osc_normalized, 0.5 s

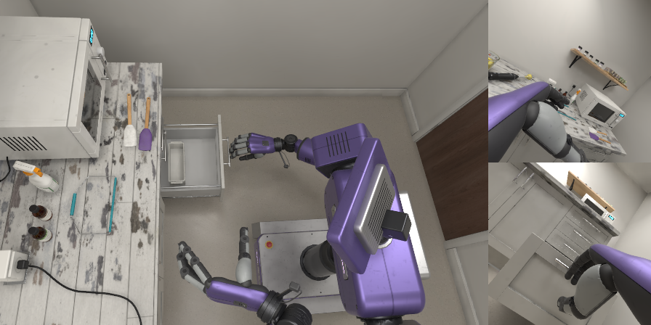R 435 -654 368, 68 0 -74, 74 0 68, 53, tips 26 41 217, 36 123 219, 7 119 218, -22 123 213, -48 127 191. L 631 -10 1186, 21 -92 -32, -98 -21 -5, 168, tips 26 18 216, 37 -182 218, 7 -183 219, -22 -184 213, -49 -181 180. Camera 669 167 2274, -13 -38 -92, -99 8 11

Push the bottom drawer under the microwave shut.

[0.723, 0.000, 0.000, 0.000, 0.000, 0.000, 0.32, 0.000, 0.000, 0.000, 0.000, 0.000, 0.000, -0.001, 0.007, 0.002, 0.000, 0.000, 0.000, 0.000, 0.000, 0.000, 0.000, 0.000, 0.000, 0.000, 0.000, 0.000, -1.00, 0.000, 0.000, 0.000, 0.000, 0.000, 0.000, 0.000, 0.000, 0.000, 0.000, 0.000, 0.000, 0.000, 0.000, 0.000]
